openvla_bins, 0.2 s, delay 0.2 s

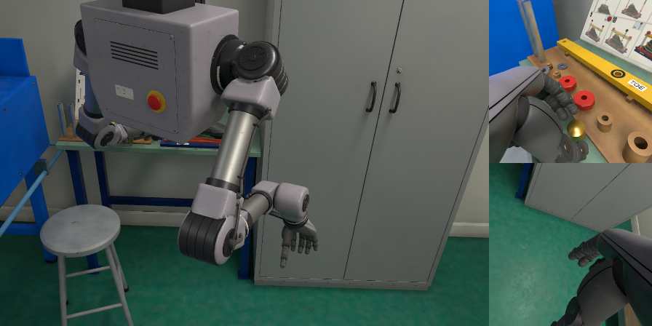R 128 257 1228, -11 97 24, 42 -18 89, 96, tips 15 -12 123, 26 105 124, 5 106 125, -16 106 122, -40 102 103. L -477 -110 1835, 9 53 84, 96 17 -21, 37, tips 15 -21 124, 23 -72 125, 5 -73 125, -11 -40 66, -27 -37 59. Base. Camera 1691, 4 -86 -51

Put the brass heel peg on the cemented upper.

128 128 128 128 128 128 255 128 128 128 128 128 128 128 128 128 128 128 128 128 128 128 128 128 128 128 128 128 96 128 128 128 128 129 128 128 128 128 128 128 128 128 128 128 128 128 128
